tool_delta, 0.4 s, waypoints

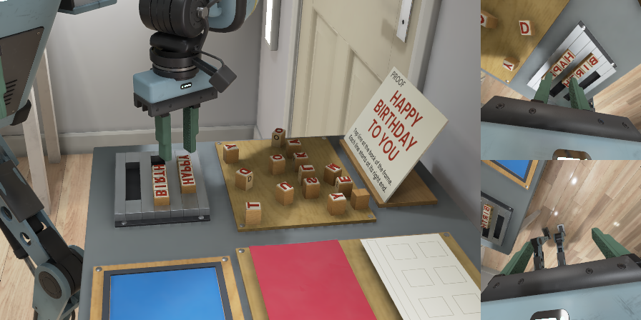R -301 298 564, 0 100 0, -59 0 -81, 110. L -77 430 767, 0 100 0, -78 0 -63, 32. Base. Camera 493, 2 51 86, 100 -4 0

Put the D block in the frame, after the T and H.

R500500501500500500500 L531468499500500408500 B500500500
